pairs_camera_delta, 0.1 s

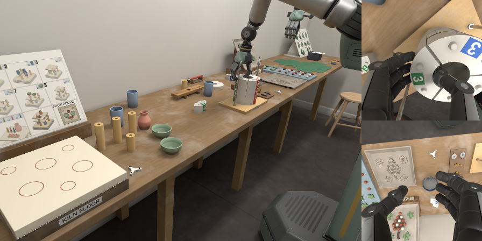R 690 -524 1577, -5 90 43, -68 29 -67, 49, tips 0 -35 144, 23 33 146, 0 33 146, -23 33 146. L 320 -227 1392, -10 91 41, 99 6 12, 26, tips 0 21 144, 23 -19 146, 0 -22 146, -23 -19 145. Base. Camera 536, 5 -90 -44

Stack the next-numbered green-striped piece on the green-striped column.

R: position x=+0 y=+0 z=+0 grip=+1 thumb thumb_x=+0 thumb_y=+0 thumb_z=+0 index index_x=+0 index_y=+1 index_z=+0 middle middle_x=+0 middle_y=+1 middle_z=+0 ring ring_x=+0 ring_y=+1 ring_z=+0 | L: position x=+0 y=+1 z=+0 rotation rx=-0.1 ry=+0.0 rz=-0.1 grip=+2 thumb thumb_x=+0 thumb_y=+1 thumb_z=+0 index index_x=+0 index_y=-1 index_z=+0 middle middle_x=+0 middle_y=-1 middle_z=+0 ring ring_x=+0 ring_y=-1 ring_z=+0 | base forward=+0 left=+0 turn_left=+0.0
